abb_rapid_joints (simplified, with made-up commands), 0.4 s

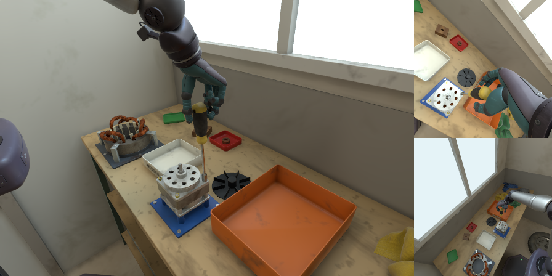R joints 25 27 -14 94 33 44 -63, 507 -248 1127, -19 -5 -98, 98 9 -19, 44, tips 15 17 125, 24 76 125, 6 76 125, -10 41 66, -21 39 60. Torso joints 800. Base. Camera 221 -652 1360, 51 69 -51, 78 -62 -5
MoveAbsJ [24.7,27.0,-13.8,93.7,33.0,43.5,-63.2], v10, fine, tool0;
g_MoveTo 44.1;
Set_thumb [15.2,17.3,124.7];
Set_index [24.0,76.4,125.2];
Set_middle [6.3,76.3,125.4];
Set_ring [-10.3,40.6,66.3];
Set_little [-21.2,38.8,59.6];
Set_torso [799.5];
Set_base [0.0,0.0,0.0];

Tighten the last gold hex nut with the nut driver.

MoveAbsJ [39.8,40.0,1.6,73.4,30.3,78.8,-117.0], v300, fine, tool0;
g_MoveTo 44.0;
Set_thumb [15.4,17.3,124.8];
Set_index [24.0,76.5,125.2];
Set_middle [6.4,76.3,125.5];
Set_ring [-10.3,40.7,66.3];
Set_little [-21.5,38.7,59.7];
